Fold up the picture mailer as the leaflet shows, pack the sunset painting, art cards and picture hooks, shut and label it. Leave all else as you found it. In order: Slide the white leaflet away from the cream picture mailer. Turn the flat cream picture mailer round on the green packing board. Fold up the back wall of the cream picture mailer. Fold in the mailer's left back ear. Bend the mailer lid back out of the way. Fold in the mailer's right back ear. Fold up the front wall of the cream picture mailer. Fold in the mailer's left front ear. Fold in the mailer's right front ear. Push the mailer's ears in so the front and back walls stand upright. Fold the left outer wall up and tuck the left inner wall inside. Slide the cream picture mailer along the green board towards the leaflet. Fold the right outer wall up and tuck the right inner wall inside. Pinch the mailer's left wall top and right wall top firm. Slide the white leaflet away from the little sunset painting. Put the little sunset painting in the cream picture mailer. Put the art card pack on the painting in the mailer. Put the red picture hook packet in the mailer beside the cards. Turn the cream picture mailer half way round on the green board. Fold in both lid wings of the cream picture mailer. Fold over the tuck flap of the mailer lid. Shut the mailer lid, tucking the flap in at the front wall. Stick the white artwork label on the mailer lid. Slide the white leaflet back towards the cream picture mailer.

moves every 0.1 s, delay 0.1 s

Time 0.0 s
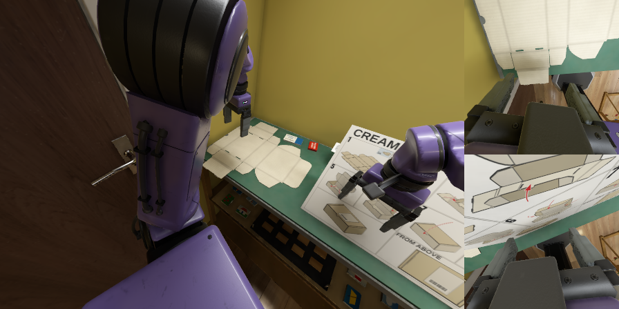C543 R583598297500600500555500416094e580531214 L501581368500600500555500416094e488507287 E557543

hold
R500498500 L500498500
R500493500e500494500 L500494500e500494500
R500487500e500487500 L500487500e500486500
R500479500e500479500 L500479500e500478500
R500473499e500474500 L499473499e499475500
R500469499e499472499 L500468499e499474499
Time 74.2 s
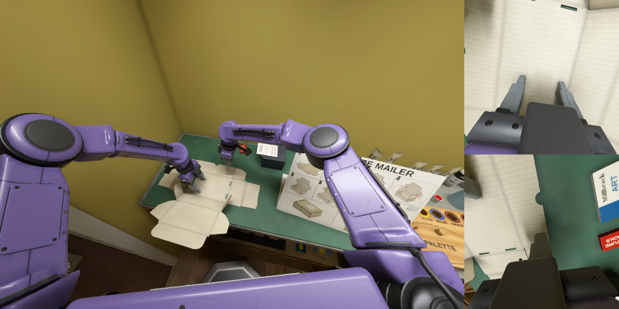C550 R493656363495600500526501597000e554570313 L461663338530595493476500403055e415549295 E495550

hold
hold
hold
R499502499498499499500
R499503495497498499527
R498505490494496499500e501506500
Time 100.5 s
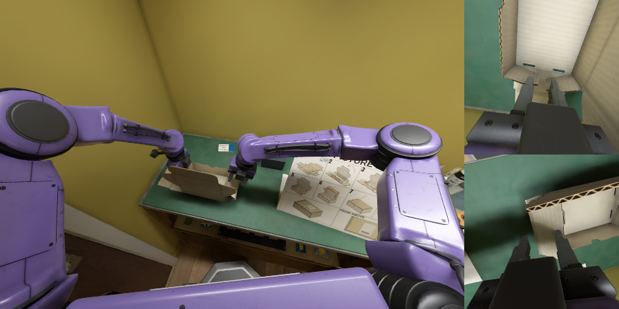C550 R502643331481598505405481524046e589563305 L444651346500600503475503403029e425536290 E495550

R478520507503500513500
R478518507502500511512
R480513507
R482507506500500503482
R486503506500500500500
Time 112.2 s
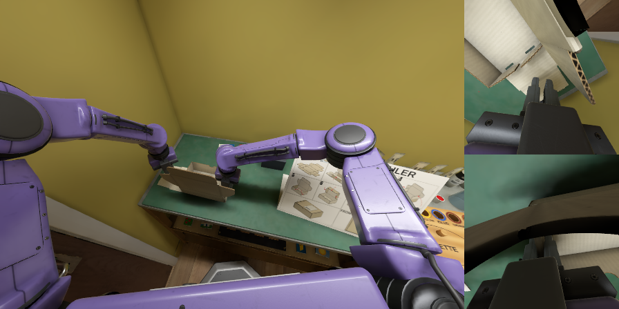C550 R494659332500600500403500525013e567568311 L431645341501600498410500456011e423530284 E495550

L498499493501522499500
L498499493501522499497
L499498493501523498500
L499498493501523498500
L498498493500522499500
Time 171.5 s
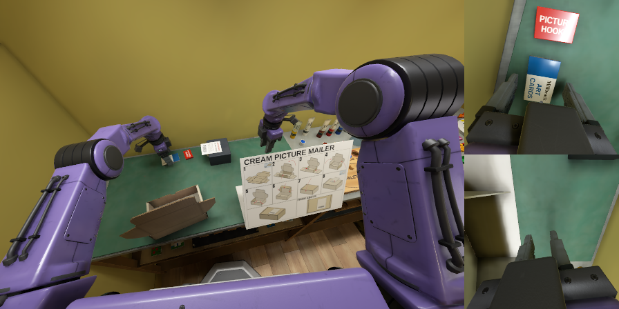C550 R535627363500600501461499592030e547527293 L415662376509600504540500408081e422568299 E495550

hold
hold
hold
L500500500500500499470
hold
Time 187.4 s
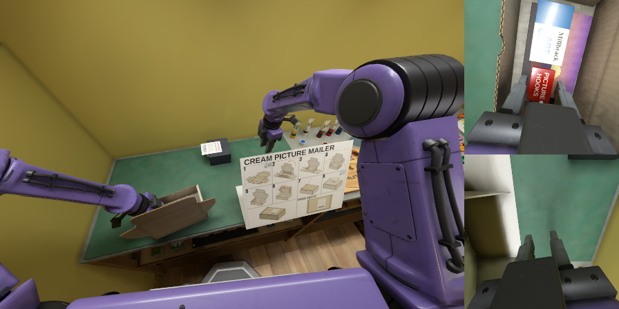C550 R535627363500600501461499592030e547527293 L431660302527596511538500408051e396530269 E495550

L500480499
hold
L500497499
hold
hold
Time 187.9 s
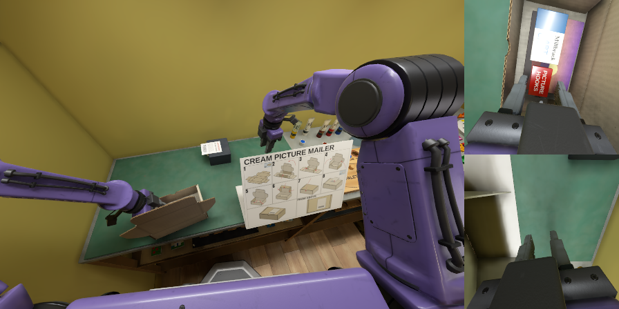C550 R535627363500600501461499592030e547527293 L431654302527596511538500408051e396526264 E495550

hold
hold
hold
Le505498503
L500500501e509496504
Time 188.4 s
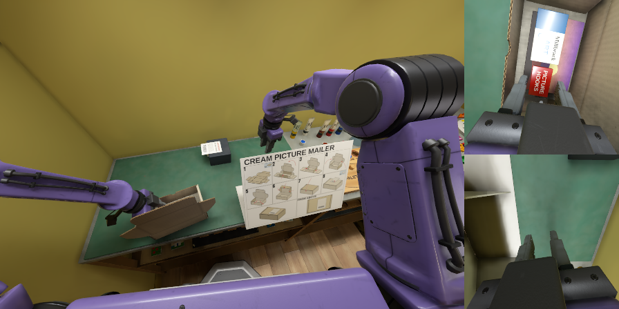C550 R535627363500600501461499592030e547527293 L431654302527596511538500408051e396526264 E495550

Le511495505
Le510496504
hold
hold
hold
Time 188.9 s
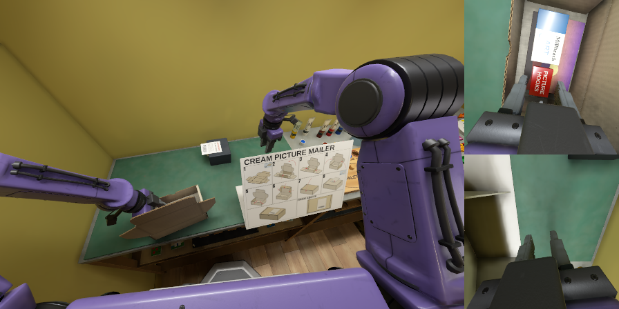C550 R535627363500600501461499592030e547527293 L431654302527596511538500408051e399524266 E495550

hold
L498485501500503500500
L497471503501508501497
L494465502502518504500
L492472500502528506495
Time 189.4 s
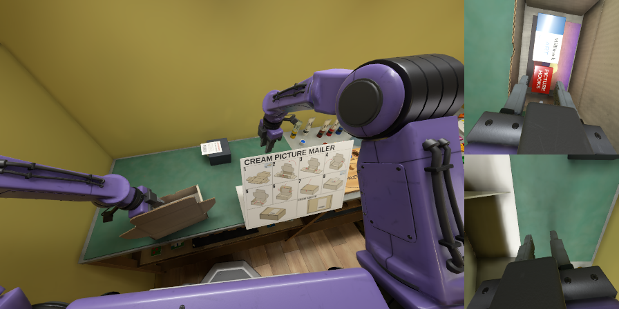C550 R535627363500600500461499592030e548527292 L430648302527596510533501406048e399522262 E495550

L489483498502537508500e500493488
L487491499503541508496e497498494
L486496499503543508500
L486497498503544508496
L488499495503544509500
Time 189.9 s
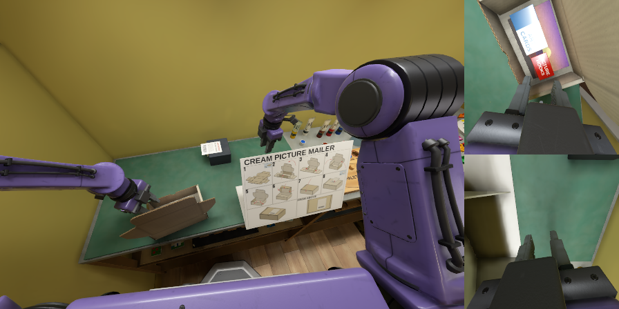C550 R535628363500600500461499592030e548527293 L425642302519598501477506403035e399519256 E495550

L490501493504544509500
L491504491504544509500
L492506491503543508496
L493510492503540508500
L494515493503534507500
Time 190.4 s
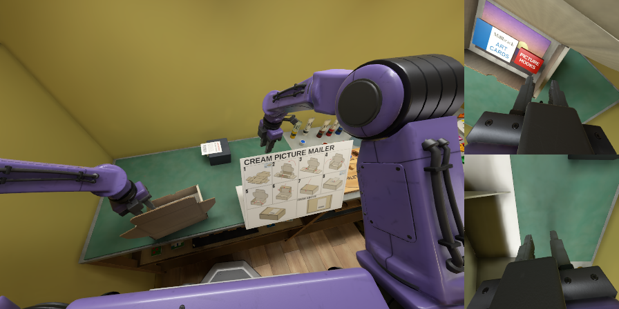C550 R535628363500600501461499592030e547527293 L421643299505600498421503439031e398519255 E495550

L496525495502523505500
L498532497
L500531499500504500500
L500523500
L500513500
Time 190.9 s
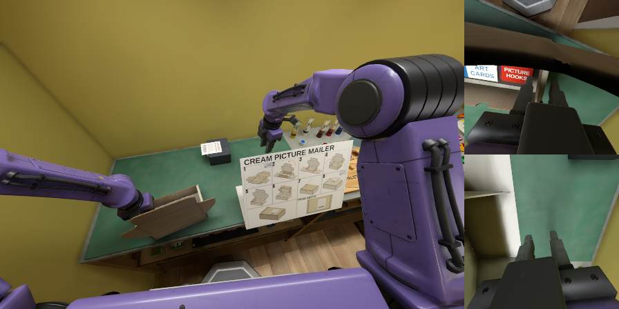C550 R535628363500600501461499592030e547527293 L419654297500600500407500462031e401523265 E495550

L500506499500499500478
L500502499
hold
hold
hold
L500500500500500500490
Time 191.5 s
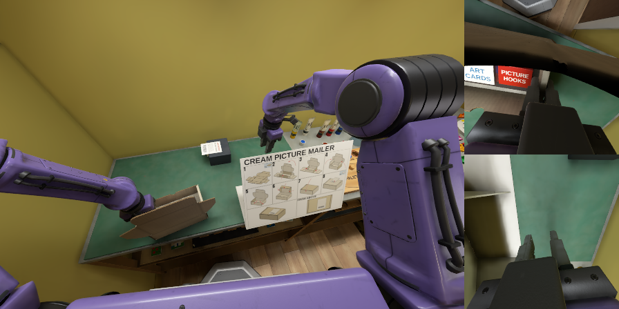C550 R535628363500600501461499592030e547527293 L419656297500600500408500461013e402524269 E495550

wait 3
L500500501500494500500
L500500502500487500500
L501500501500479501500
L502500500500474501500
L505500498500470500500
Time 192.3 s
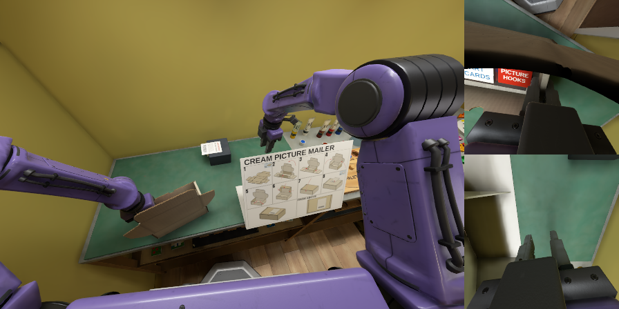C550 R535627363500600501461499592030e548527293 L420656298500600500415500447013e404524269 E495550

L509500497500466500500
L513500496500463500500
L516500495500461500500
L521500496500459500500
L525500497500457500500
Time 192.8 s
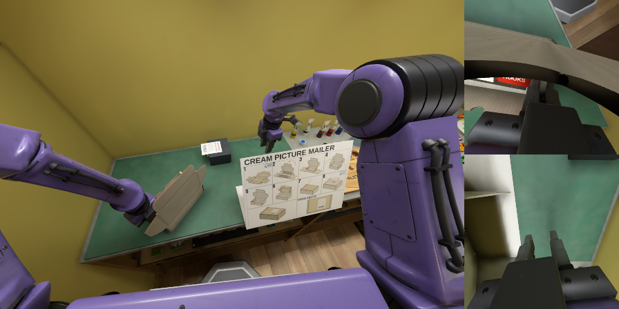C550 R535627363500600501461499592030e548527293 L424656296500600501454501411013e416521273 E495550

L529500499499455500500
L531500501499454500500
L533500504499453500500
L534500507499452500500
L534500511500451500500
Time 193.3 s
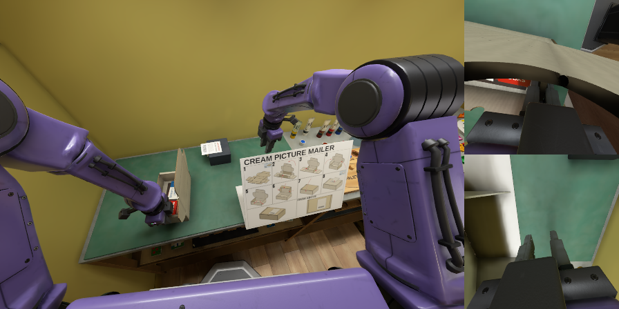C550 R535627363500600501461499592030e547527293 L437656297500600500520501402013e432520276 E495550

L533500514500451499500
L530500517500452499500
L527500519500453499500
L523500521500454499500
L519500522500454499500
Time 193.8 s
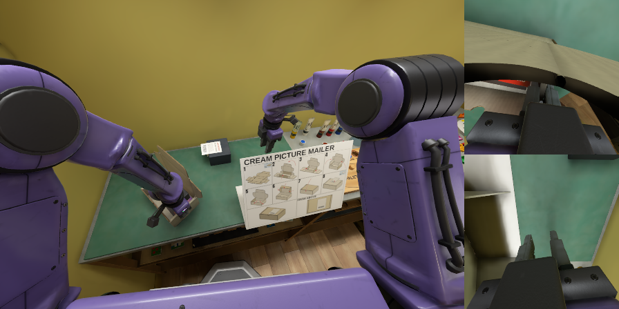C550 R535628363500600501461499592030e547527293 L451656303499600500580501441013e447521277 E495550

L514501524500456498500
L510501524500458499500e508508505
L505501524501461499500e498507508
L501501523501463499500e496506507
L497500520501467499500e496506507
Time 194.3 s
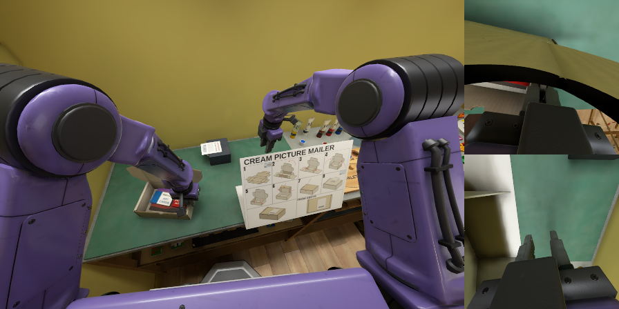C550 R535627363500600501461499592030e547527293 L456656313499600499600501500013e453525278 E495550

L496500518501470499500e496505506
L495501515501474500500e496504506
L495501512501478500500e495504505
L496501508501486500500e495502504
L498500504501493499517
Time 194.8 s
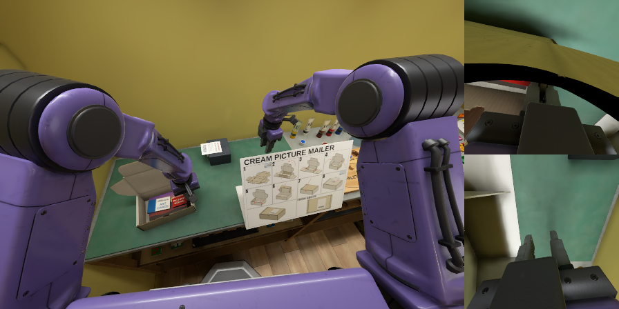C550 R535627363500600501461499592030e547527293 L454656320499600499592501540013e452527281 E495550

hold
hold
L500500500
L500497500
L500486499
L501472496
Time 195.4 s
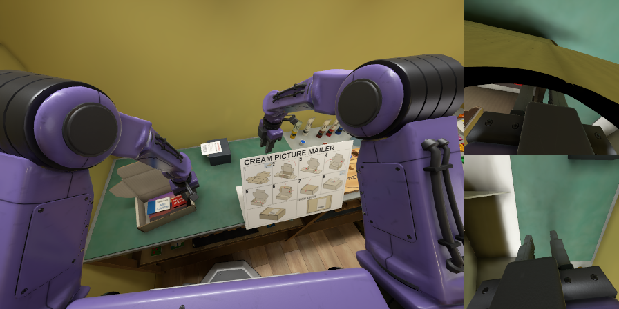C550 R535628363500600501461499592030e547527293 L454656321500600500590500543030e451527281 E495550

L507461486
L512458475e498468461
L513466473e498473465
L510477478e497482475
L505489488e500491487
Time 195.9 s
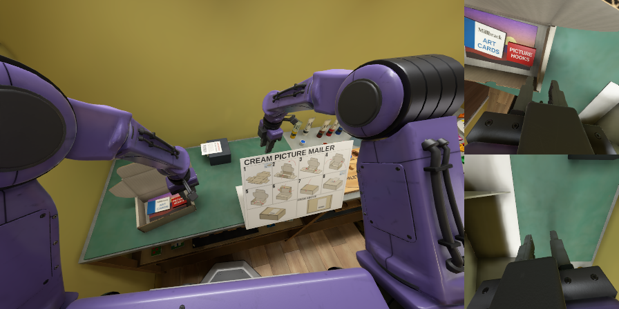C550 R535627363500600500461499592030e547527293 L457642314500600501590499543030e450516269 E495550

Le500497495
hold
hold
hold
B500500501
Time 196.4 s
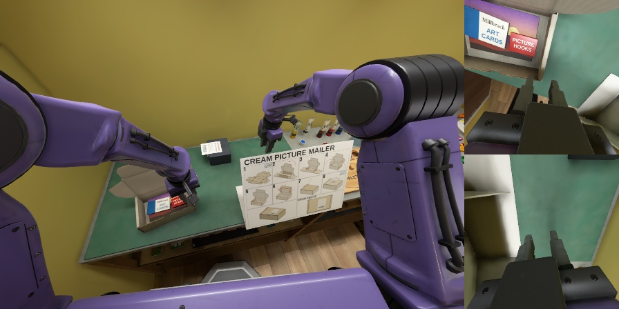C550 R535628363500600500461499592030e548527293 L458639311500600500590500543030e450514265 E495550

B500500508
B500500521
R499500500 B500500538
R497500500 L498501499 B500500552
B500500564
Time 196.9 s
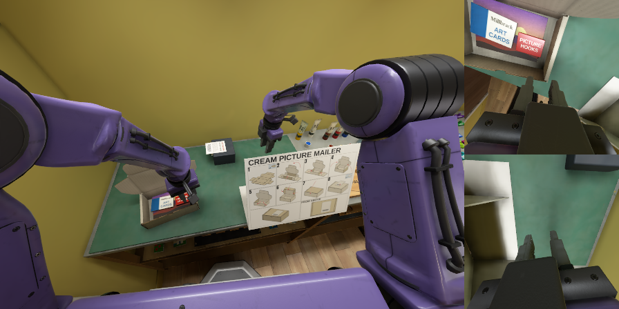C550 R535628363499600501461499592030e547527293 L458639311500600500590500543030e450514266 E495550

R497499500 L498500499 B500500571
B500500576
B500500576
B500500572
B500500565
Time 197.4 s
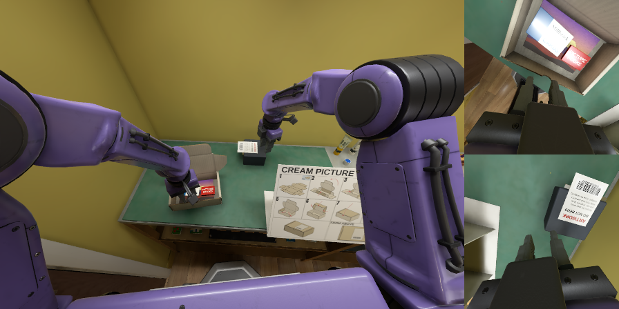C550 R534627363500600500461499592030e547527293 L458639311500600500590500543030e450514265 E495550

B500500555
B500500543
B500500528
R502500500
R503500499 L502500500
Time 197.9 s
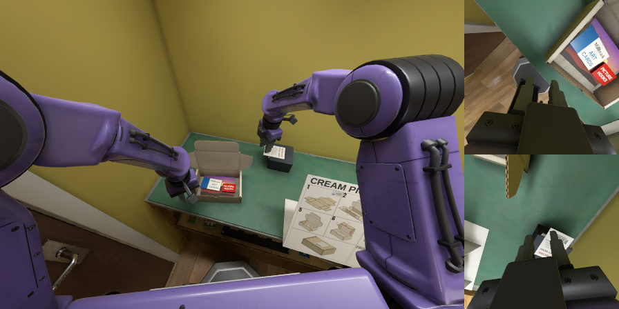C550 R535627363500600500461500592030e548527293 L458639311501600500590500543030e451514266 E495550

hold
hold
R500500500
hold
hold
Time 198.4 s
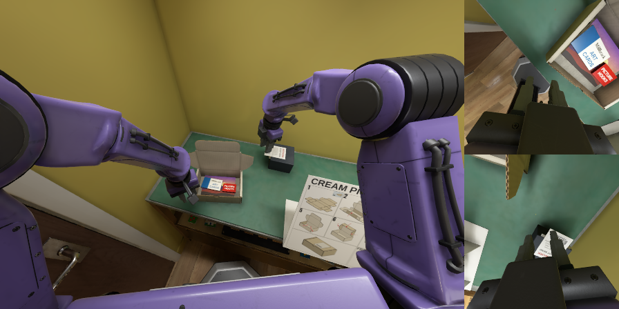C550 R535627363500600501461499592030e547527293 L458639311500600500590500543030e450514266 E495550

hold
hold
R495496502500502500500 L498495505500508500500
R488491505500504500500 L496489511500517499500
R478485509499508501500 L494483518500528499500
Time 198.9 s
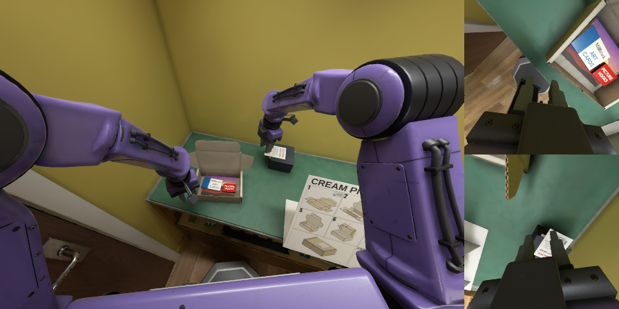C550 R534627363500600501462499592030e547527293 L458639311500600500591500542030e450514266 E495550

R471480511499511501505 L492479522501535499504
R468477511498513501500 L491477524501539499500
R468475508498515501504 L491475525501540498500
R473477497498518501500 L491475524500540498500
R478480484498520502503 L491475524500540499505
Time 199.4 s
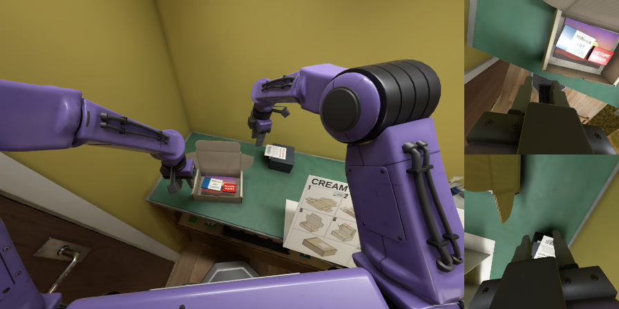C550 R523619367498600499477501597039e542529293 L455630320502600500600498492034e438513266 E495550

R485487471498521502500e497480479 L492476524501540499500
R489493463498519502500e500477476 L494476524501540499500
R493501461498516501500e501479477 L497478523501540499500
R495505466498512501500e502483481 L500479523501540499504
R497506476499507501500e503489488 L501482524501540499500
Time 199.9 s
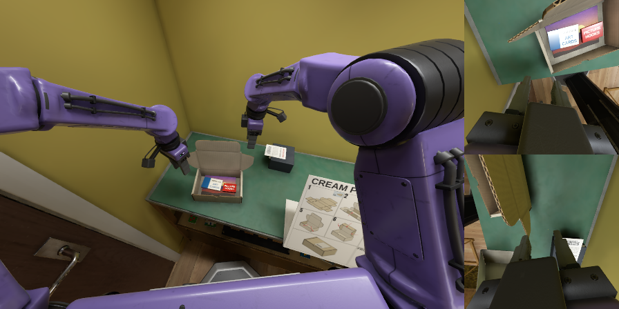C550 R516613356495600497506503600042e540521285 L452619331504600499577496437039e424515269 E495550

R498504487499504501500 L502485529501540498500
R499501495 L504493537500539498500
L505500543500537499500
L504505539501529499500
L503505528501520499500
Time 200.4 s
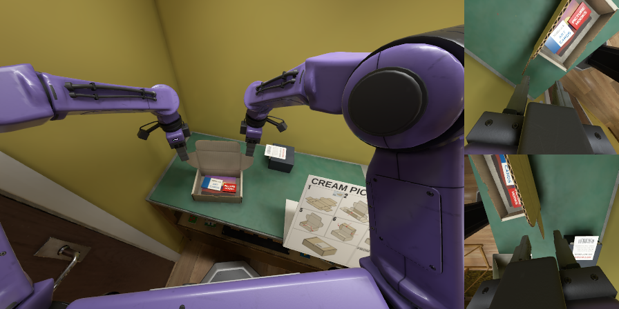C550 R515615349494600497513504599042e540519282 L453614345505600496528495404043e418524278 E495550

hold
L501500504
hold
R500500499
L500500500500500500500
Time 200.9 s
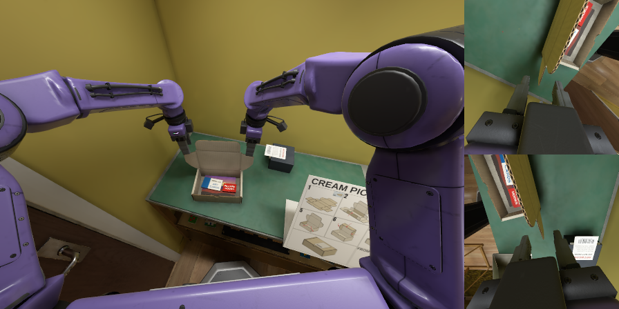C550 R515615349494600496513504599042e540519282 L453615352505600496510495401043e419530283 E495550

hold
L500500500
hold
hold
R501500499
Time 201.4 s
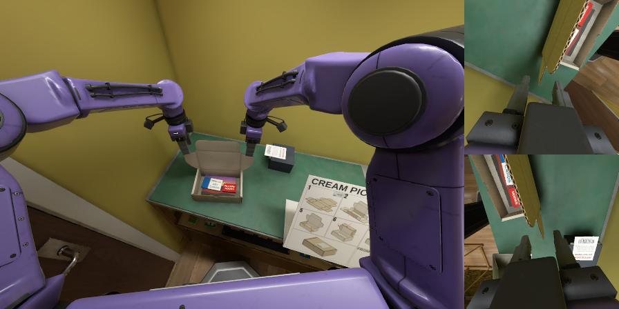C550 R515615349494600496513504599042e540519282 L453615352505600496510495401043e419530283 E495550

hold
hold
hold
R498516499499499500500 L501517499499502500500
R496530498498498500500 L502531499499504500500
R496530499 L502531499498504500500
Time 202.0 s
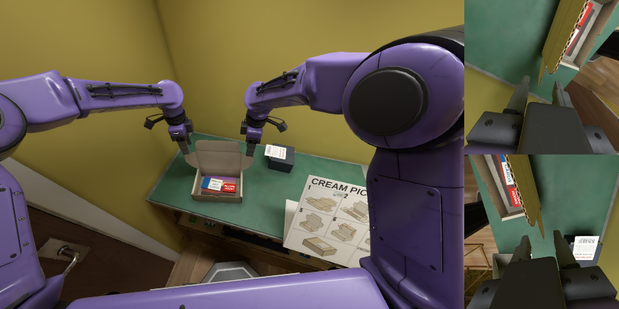C550 R515616349494600496513504599042e540519282 L453616352505600496510495401043e419530283 E495550

R497517501
L501504500
hold
hold
R500499499500500500496 L500499500501500500496
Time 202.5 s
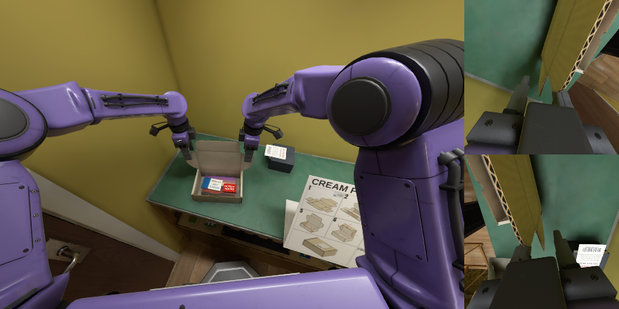C550 R514624349494600494511506599042e539522285 L454624351505600494506493400043e419533286 E495550

hold
L500501501500500500496
R500500500
L500500499500500500496
hold
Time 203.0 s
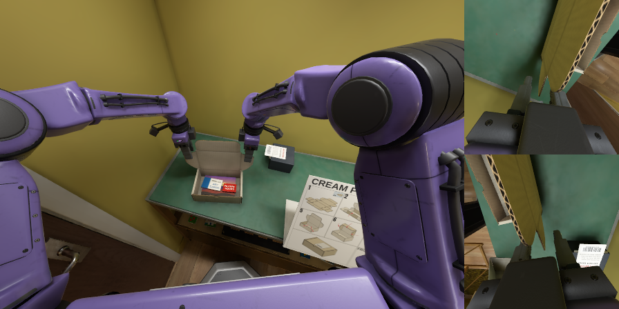C550 R514624348494600494511506599042e539522285 L454624351505600494507494400035e419533286 E495550

R501500500500500500496 L500500500500500500496
L500500500
R500500500500500500496 L500500500500500500496
hold
R500500500500500500496 L500499500500500500496
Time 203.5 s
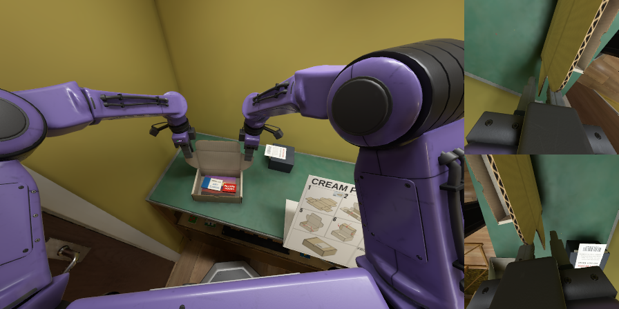C550 R514624348494600494511506599030e539522285 L454624351505600494507494400023e419533286 E495550

hold
R500500500500500500496 L500500500500500500496
hold
R500500500500500500496 L500500500500500500496
hold
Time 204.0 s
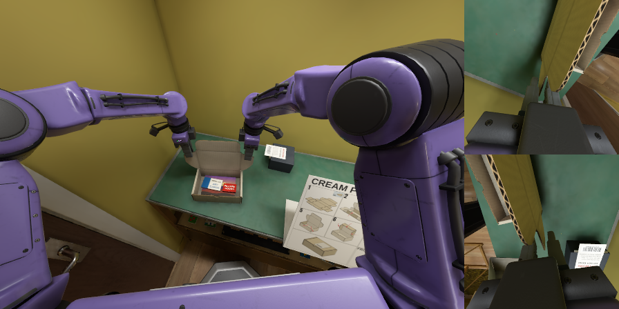C550 R514624349494600494511506599022e539522285 L454624352505600494507494400015e419533286 E495550

R500500499500500500496 L500499499500500500497
hold
R500499500500500500496 L500500500500500500497
R500499500
R500499500500500500497
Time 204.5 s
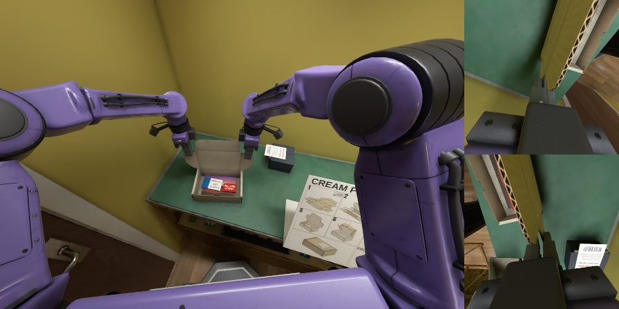C550 R514624348494600494511506599010e539522285 L454624351505600494507494400002e419533286 E495550

R500500500
R500500500500500500497
L500500500500500500505
hold
hold
R500500499500503500500 L500500499500496501500
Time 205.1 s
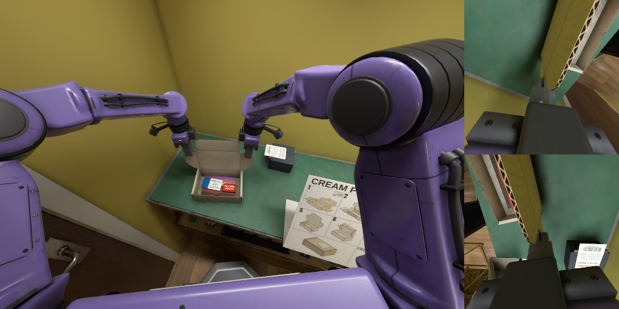C550 R514624349494600494511506599002e539522286 L454624352505600494506494400002e419533286 E495550

R500500498500508500505 L500500497500488501500
R500500497500513499500e500497497 L501500495500481501500
R499500496500516499500 L501500494500478502500
R499500496500517499500e502497498 L502500494500477502500
R499500496500517499500e503497498 L502500494499477502500
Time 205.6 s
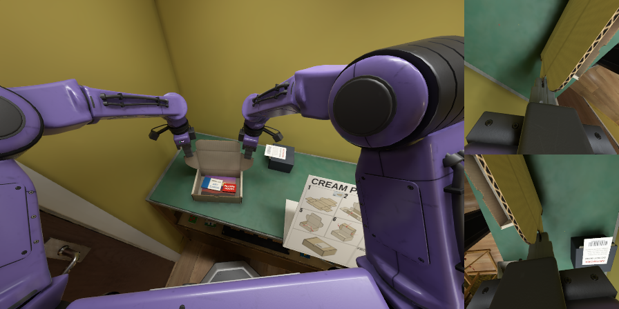C550 R514624348494600495526506596002e539521285 L454624350505600496528495404002e421531285 E495550

R499500497500514499500e504498499 L502500495499481502500
hold
hold
hold
hold
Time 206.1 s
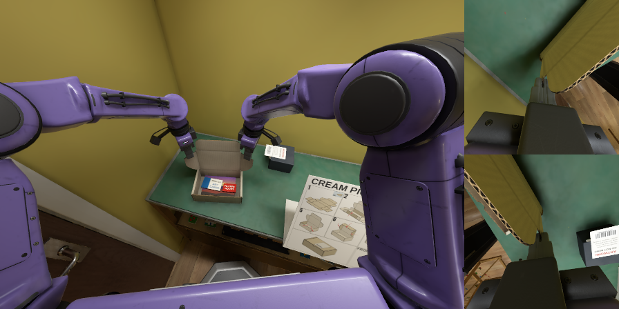C550 R514624347495600496540506592002e540521284 L455624349505600497547495412002e424528283 E495550

hold
R500500498500506500500 L501500498500492501500
R499500497500511499500 L502500496500484501500
R498500496500515499500e497498497 L503500495500478502500
R498500496499516499500e500499498 L504500495500477502500
R498500497499517499500e500499499 L504500496499477502500
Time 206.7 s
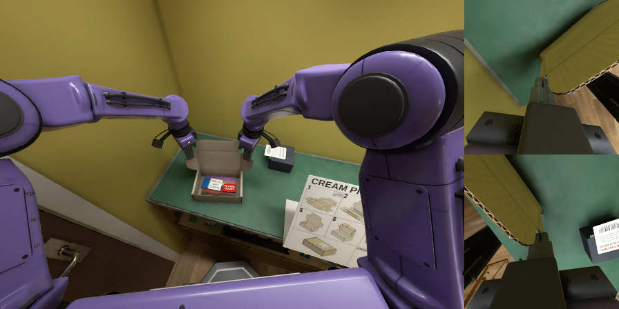C550 R513624346495600497550505586002e539520283 L456624348504600498562496422002e426527282 E495550

R498500497499517499500e500499498 L504500496499477502500
R498500497500517499500e501498499 L505500496499477501500
R498500497500516499500 L505500496500477501500
R498500497500516499500e500499499 L505500496500477502500
R497500497500517499500e501500499 L505500497499477502500
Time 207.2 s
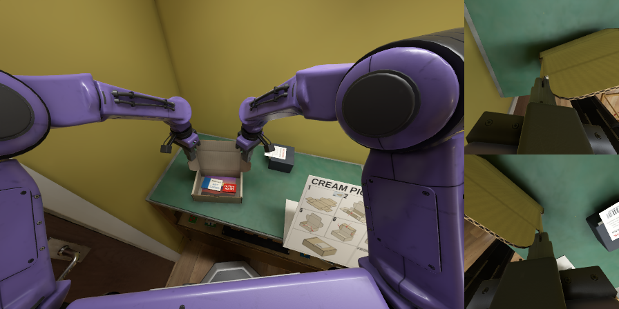C550 R512624344496600498570504571002e539519282 L457624346503600499585497448002e432524280 E495550

R497500498500517499500 L506500498499477502500
R497500498500516499500e500500499 L506500498499477501500
R497500498500516499500 L506500498500477501500
R497500498500516500500e500499500 L506500499500477501500
R497500498500517500500e500499500 L506500499500477501500
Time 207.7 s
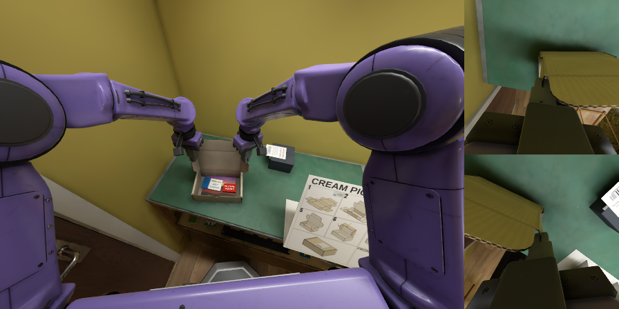C550 R511623343497600499585503552002e539519281 L460623345501600499598499480002e439522278 E495550

R496500498500517500500e502500501 L506500500500477502500
R496500498500517499500 L506500500500477501500
R496500498500516499500e500500500 L506500500500477501500
R496500499500516499500e501500501 L506500501500477501500
R496500499500516499500e501500502 L506500501500477501500e508502501
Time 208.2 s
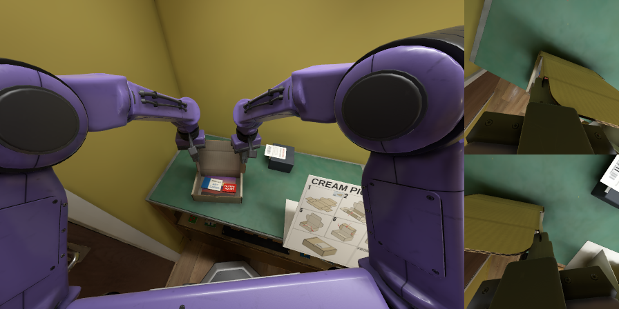C550 R509623342498600499596502529002e538519281 L462623345499600499599501515002e446522277 E495550

R496500499500516500500e500501501 L506500502500477501500e503503503
R496500499500516500500e500501502 L506500502500477501500e498503504
R496500499500516499500e502502503 L506500502500477501500e499504504
R496500500499517499500e502502503 L505500502500479501500e502503503
R495500500500519499500e498502502 L503500501500492500500
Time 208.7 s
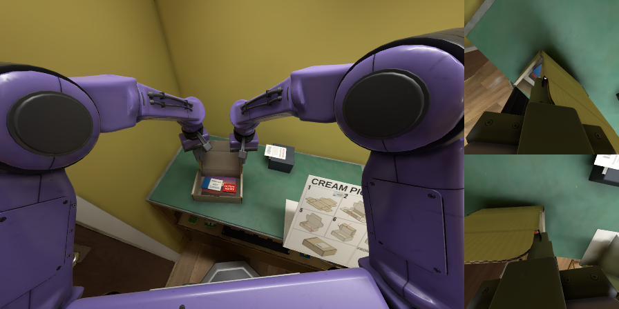C550 R508623342500600500600500505002e539519281 L465623346497600499588504548002e449523278 E495550

R494500500500521499500e496502501 L499500499500507499500
R494500500500522499500e497502502 L496500498500519498500
R494500501500523499500e499503503 L495500497500523498500
R494500502500523499500e500503504 L495500497499523498500
R494500502500523499500e500504504 L495500498500523499500
